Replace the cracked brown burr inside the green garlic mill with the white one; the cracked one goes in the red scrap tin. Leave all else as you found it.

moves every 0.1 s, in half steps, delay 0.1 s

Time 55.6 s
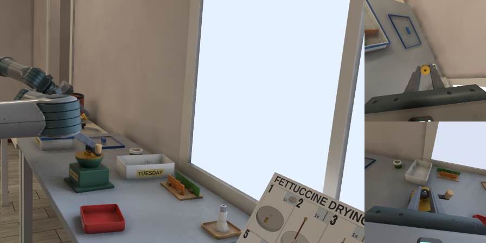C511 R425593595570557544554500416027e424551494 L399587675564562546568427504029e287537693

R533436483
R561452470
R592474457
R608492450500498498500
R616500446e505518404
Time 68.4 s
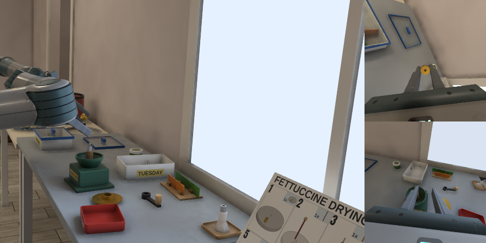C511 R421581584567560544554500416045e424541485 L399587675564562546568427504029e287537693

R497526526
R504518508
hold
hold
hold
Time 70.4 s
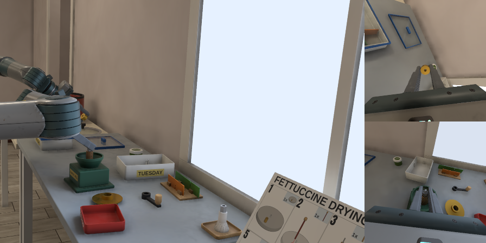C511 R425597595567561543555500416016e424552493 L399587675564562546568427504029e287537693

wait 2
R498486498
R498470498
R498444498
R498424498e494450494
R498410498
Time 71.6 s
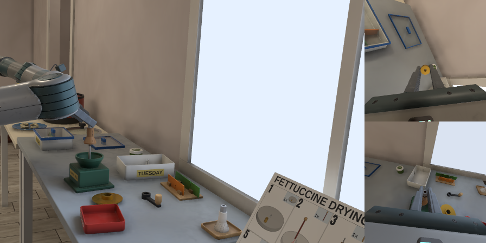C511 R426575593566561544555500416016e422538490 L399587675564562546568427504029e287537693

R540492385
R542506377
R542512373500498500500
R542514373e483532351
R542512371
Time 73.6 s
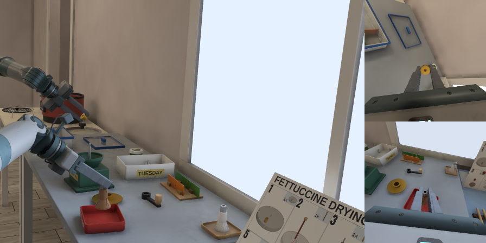C511 R452602518566560545556500417016e398564403 L399587675564562546568427504029e287537693

hold
hold
hold
R498498500
R498498502
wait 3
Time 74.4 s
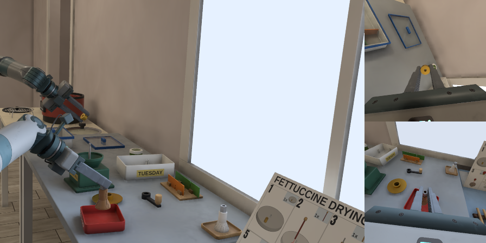C511 R452602519566560545556500417016e398564404 L399586675564562546568427504029e287537693

R498506498
R498518500
R498534500
R498544500
R498542498
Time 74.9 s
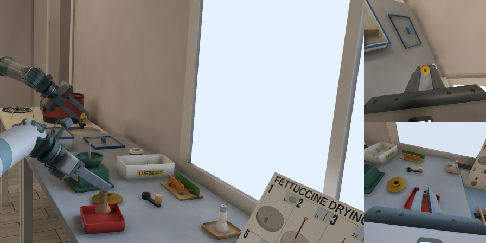C511 R452606519566560545556500417016e398565404 L399586675564562546568427504029e287537693

R498536498
R498526498
R498518500
R498510500
hold
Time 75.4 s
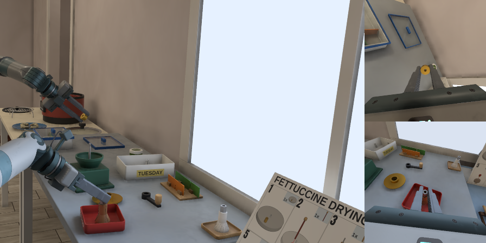C511 R452613519566560545556500417016e398569404 L399586675564562546568427504029e287537693

hold
R498500500500500502531
hold
hold
hold
hold
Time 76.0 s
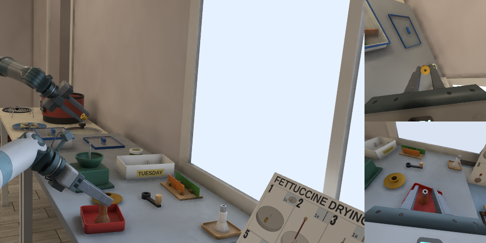C511 R452614519565561545556501417047e398570404 L399587675564562546568427504029e287537693

hold
R500486498
R502468496
R506436492e498468496
R512408490e498454494
R526386487e496446498
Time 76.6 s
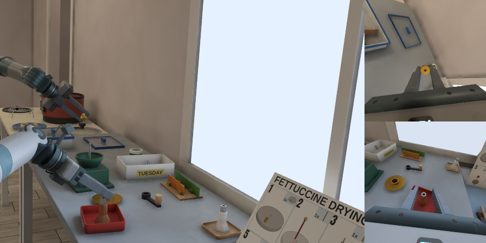C511 R453607518565561545556501417047e398568403 L399586675564562546568427504029e287537693

R543380485500500500503e500446502
R569392484
R592410487502500498500
R614442488502500496500
R628468490502500494504
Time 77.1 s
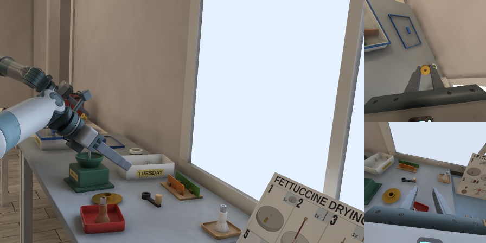C511 R467585515565560545557501418050e398557404 L399586675564562546568427504029e287538693

R636486491e529500533
R638496491502502494500e533502539
R638498491e538502549
R636500493502502494500e540506553
R636504493502502494500e544508562
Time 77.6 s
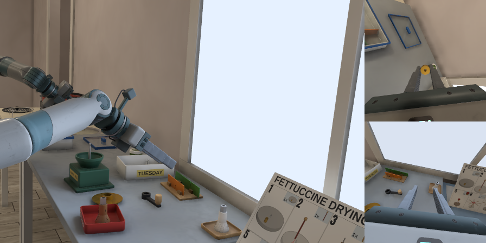C511 R497582514567558546557501417054e404557411 L399586675564562546568427504029e287537693

R634514493504502494500e542512563
R620542492502502494500
R600570493502502494500
R574592499502500494500
R552600504
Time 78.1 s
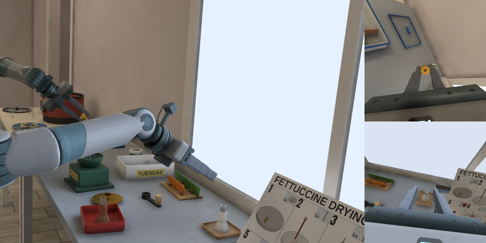C511 R523590513569555547556500417054e412560423 L399587675564562546568427504029e287538693

R534584509
R522556511
R510528508500502498500
hold
hold
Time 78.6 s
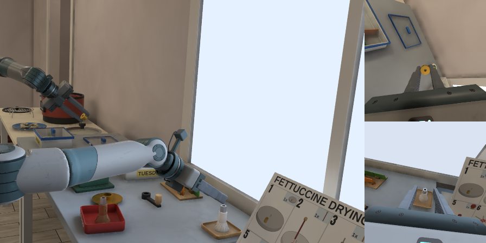C511 R530604514570554547556500417054e415568429 L399586675564562546568427504029e287538693

hold
hold
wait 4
R502508502 Le506490500
R508518504
R516532511
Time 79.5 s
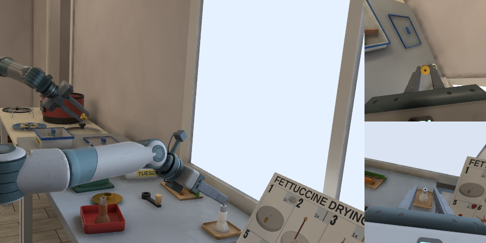C511 R530605515570554547556500417054e415568430 L399586675564562546568427504029e287538693

R522540513
R526544515
R524544515
R520536511
R516528511
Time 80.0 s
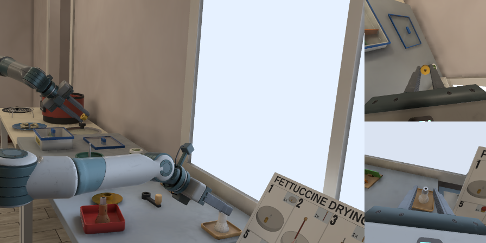C511 R535614518570554547556500417054e418572436 L399587675564562546568427504029e287537693

R510516504
hold
hold
R496498498500500500460
R496498498500500500460
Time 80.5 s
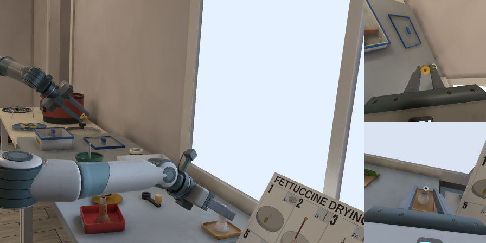C511 R537617519570554547556500417054e419574439 L399586675564562546568427504029e287537693

R498498500500500500460
R498498500500500500477
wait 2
R498486500
R496470500
R494440502
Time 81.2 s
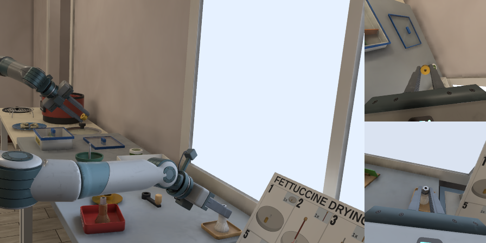C511 R537617519570554547556500417023e419574439 L399587675564562546568427504029e287537693

R490416504
R476396513
R459388527e498442488
R441394540
R424404549
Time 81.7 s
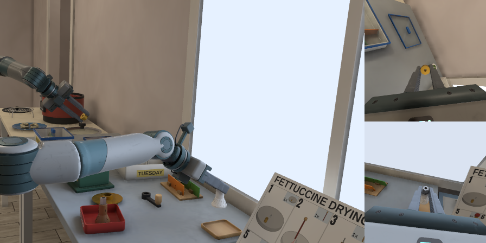C511 R533598522570554547556500417023e419566437 L399587675564562546568427504029e287537693

R412420557
R404432563500498500500
R400444567
R398452569
R394460570
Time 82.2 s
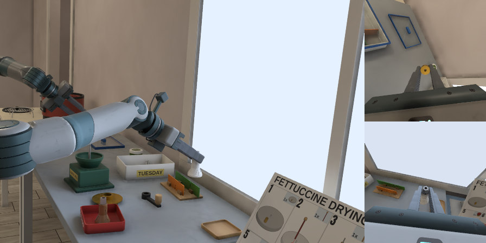C511 R514582535570554547556500417023e417557434 L399586675564562546568427504029e287537693

R392466570e505480516
R391472572e507476522
R389476572500498500500
R389482572
R389484572
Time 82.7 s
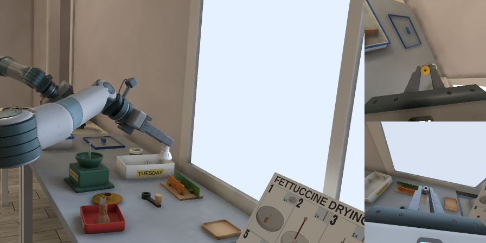C511 R490576550570553547556500417023e418553437 L399587675564562546568427504029e287537693

R389488574
R391490572e518484563
R389490572e518482567
R389492572500498502500e515476575
R387494572e515480583
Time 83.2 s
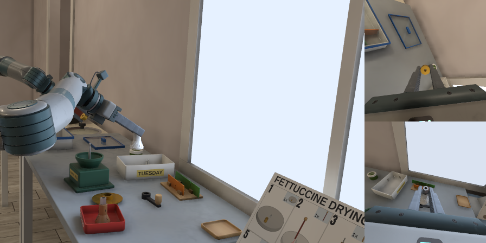C511 R466574567570553548557500418023e422549448 L399586675564562546568427504029e287537693

R389496572e513480590
R389498572e511480598
R389498572e508482602
R389498572e504484610
R392502570e498482614
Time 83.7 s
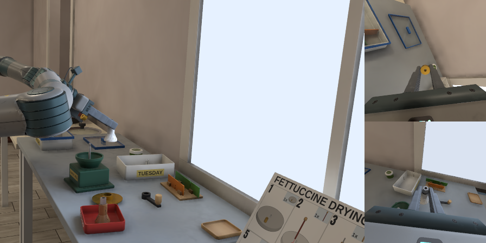C511 R443573583569554548557500418023e424544468 L399587675564562546568427504029e287537693

R404512561
R420522549500498500500
R449528530
R473528515
R490520504
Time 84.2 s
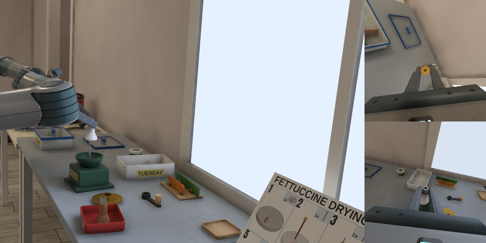C511 R425577595569554548558500418023e424543489 L399587675564562546568427504029e287537693

hold
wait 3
R498498496
hold
R498502494
R498506494
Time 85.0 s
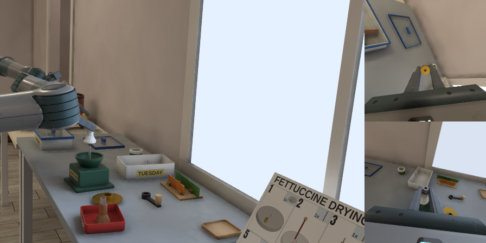C511 R425580595568554549558500419023e424545491 L399587675564562546568427504029e287537693

R498508496
R498508496
R498508498
R498508498
hold
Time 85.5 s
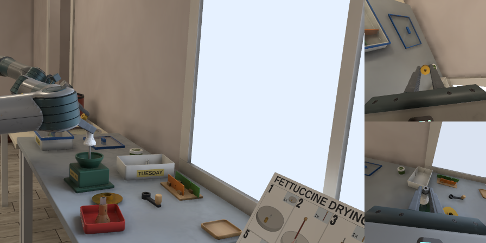C511 R425581595569554549558500418023e424546490 L399587675564562546568427504029e287537693

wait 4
R498498496
R498496494
hold
hold
hold
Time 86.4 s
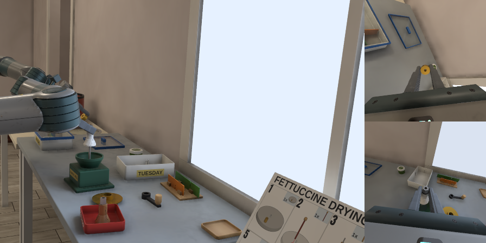C511 R425582595569554549558500419023e424547490 L399587675564562546568427504029e287537693

R498508496
R498520496
R498538496e502522504
R498550496
R498558496
R498560496
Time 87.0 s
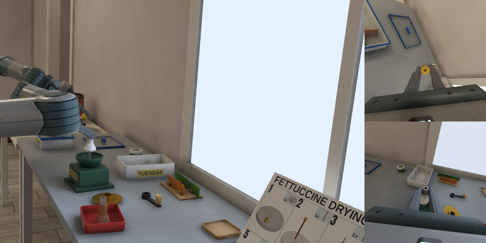C511 R425588594569554549558500419023e425550490 L399587675564562546568427504029e287537693

R498556496
R498548496
R498536496
R498524496e500512502
R498514496
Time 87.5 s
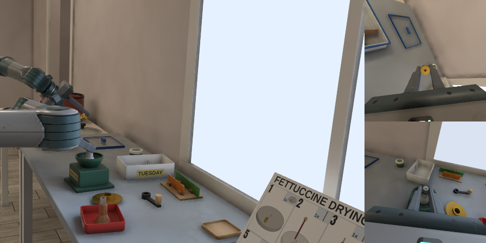C511 R425599594568554549558500419023e425559491 L399587675564562546568427504029e287537693

hold
hold
hold
R498498498500500500500
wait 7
R498498498500500500527
hold
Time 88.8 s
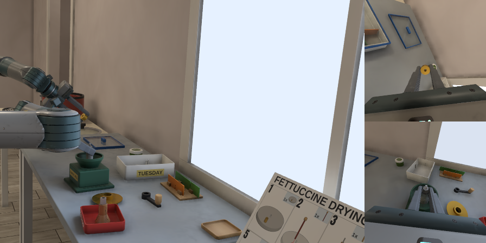C511 R425601595569554549558500419023e425559491 L399587675564562546568427504029e287537693

hold
hold
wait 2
R498486492
R495470484
R491442472
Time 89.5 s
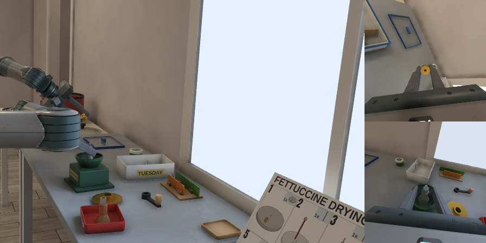C511 R425600594569554549558500419050e425559491 L399587675564562546568427504029e287537693

R491422458500500500507
R506420430498502502500e500444432
R525434405498502502509e500452394
R546460386498502504500e497474362
R556486378498502504500e491498350
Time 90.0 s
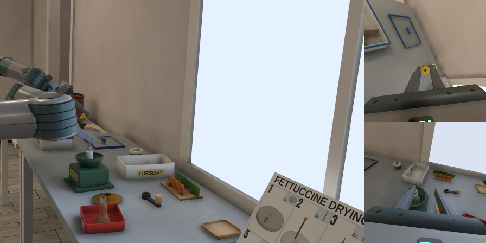C511 R426586581568555548558500418064e425549480 L399587675564562545568427504029e287537693

R558516380496502506500e485520355
R552546390496502504500e483542365
R541582413496502504500e483562399
R528606437e486578427
R523618465498502502500e493580460
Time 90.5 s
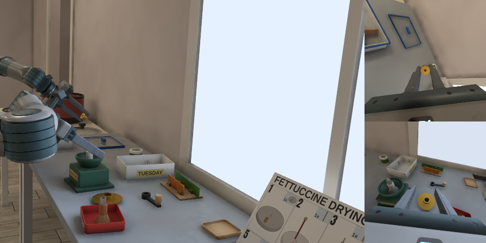C511 R438594558567558546557500418064e423554450 L399586675564562546568427504029e287537693

R521610483e495574478
R520584497
R516556503
R508528504
hold
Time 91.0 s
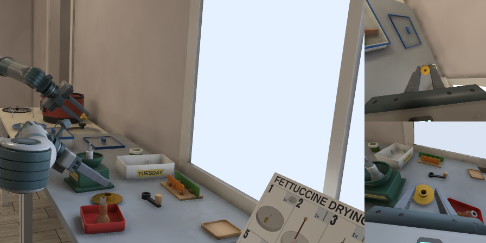C511 R442614556567559545556499417064e421568444 L399586675564562546568427504029e287537693

R500500500
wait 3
R502506500
R506514504
R512526508
R516532511
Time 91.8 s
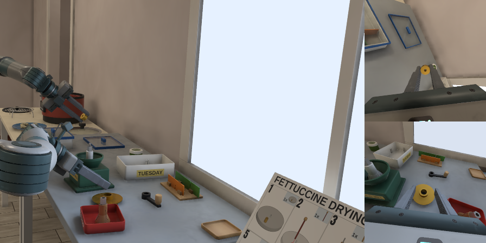C511 R443615556567559545556499417064e421570445 L399587675564562546568427504029e287537693

R518538513
R518540513
R516534511e502516508
R512526508e502510506
R506514504e502504504
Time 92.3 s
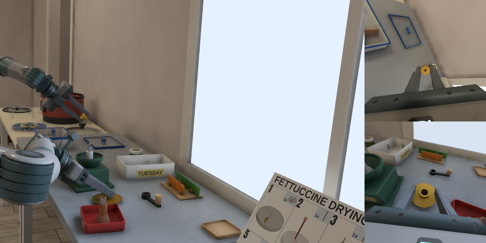C511 R447623559567559545556499417064e421576447 L399587675564562546568427504029e287537693

Re500508500
hold
R498496498502500500460
R498498498502500500460
R498498498500500500460
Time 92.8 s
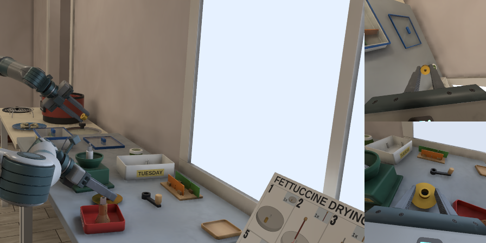C511 R448626560567559545556500417053e421577447 L399586675564562546568427504029e287537693

R498498498500500500490
R498498498500500500490
R500498498500500500490
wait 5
R498486498
R498470498
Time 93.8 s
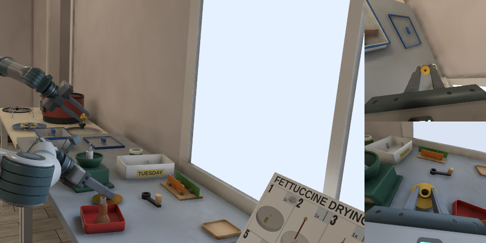C511 R448626560567559545556500417038e421577447 L399587675564562546568427504029e287537693

R498442498e504462500
R498418498e504446502
R498392500e506426502
R496376502e504420504
R494370506e502416508
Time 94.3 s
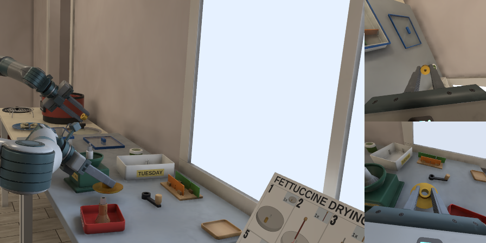C511 R448613560567559545556500417038e422568447 L399586675564562546568427504029e287537693

R492364510e499412516
R483372519e501420528
R475380535500502500500e504424548
R456416561e509438582
R441456586e512458616
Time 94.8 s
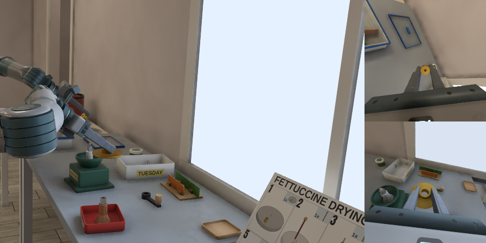C511 R446586563567559545556500417038e422550451 L399586675564562546568427504029e287537693

R428486602500502498500e511472638
R426496606e507484642
R429502600502502498500e499490638
R435510590502502500500e494498626
R452526568
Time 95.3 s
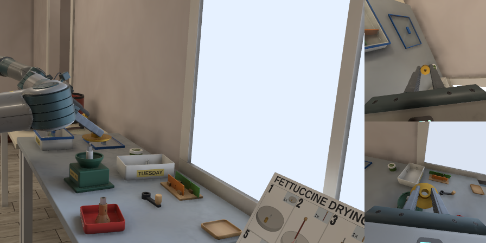C511 R432581584568559544554499416038e424542479 L399587675564562546568427504029e287537693

R466540545
R483542521
R492534506
R496518498
hold
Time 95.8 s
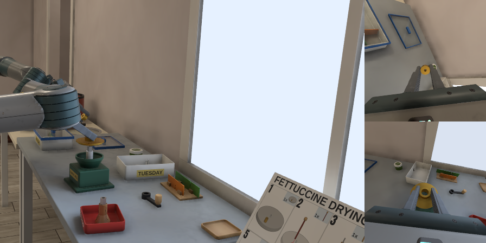C511 R425588595568559543554500416038e424546493 L399587675564562546568427504029e287537693

hold
hold
R500506496
R500514496
R498522496
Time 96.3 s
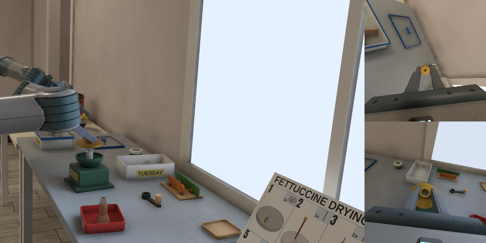C511 R425590595568559543554500416038e424547493 L399587675564562546568427504029e287537693

R498524498
R498528498
R498530498
R498528498e502520502
R498526498e500514504
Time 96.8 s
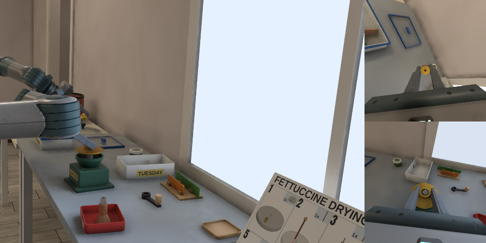C511 R425596595568559543554500416038e424552494 L399587675564562546568427504029e287537693

R498522498
R498516496
R498508496
hold
R498500498
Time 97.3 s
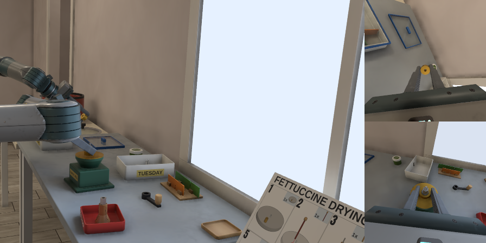C511 R425600594568559544554500416038e424554494 L399587675564562546568427504029e287537693

hold
hold
R498500498500500500525
hold
hold
hold
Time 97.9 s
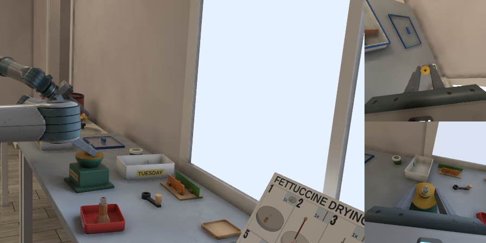C511 R425601594568559544554500416063e424555494 L399587675564562546568427504029e287537693

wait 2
R498484494
R500468488
R503438478
R511420466500500500496
R544422451e503454426
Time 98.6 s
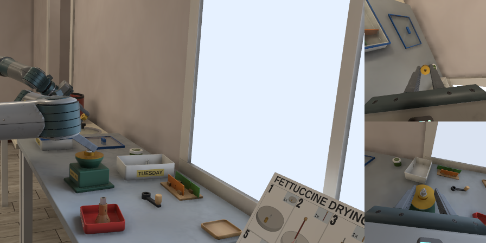C511 R425595593568559544554500416063e424552492 L399587675564562546568427504029e287537693

R576440439500500500495e503470400
R606464432502500498500e504494380
R616484432502498498500e500510384
R620496432
R618506434502498498500
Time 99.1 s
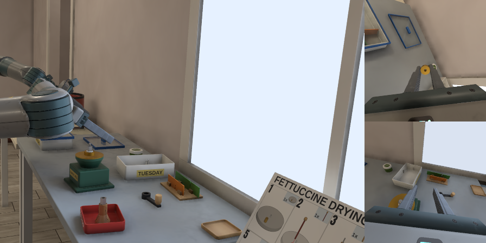C511 R444585580568558544554500416053e425546472 L399587675564562546568427504029e287537693

R612526436502498498500
R602552441
R580584453500498498500e494560442
R557608466e497572464
R539616483e499576480
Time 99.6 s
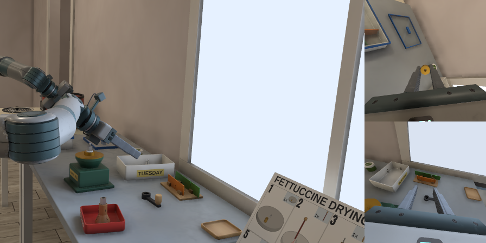C511 R466595568568558546556500417053e423555453 L399587675564562546568427504029e287537693

R532608493502500498500e500568498
R526584503
R520554507
R510524506
hold
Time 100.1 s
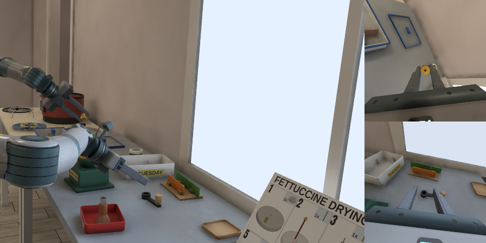C511 R473615567568557546556500417053e423568451 L399586675564562546568427504029e286538693

hold
hold
R502506500 Le504492502
R506514502
R512526506
R516534509
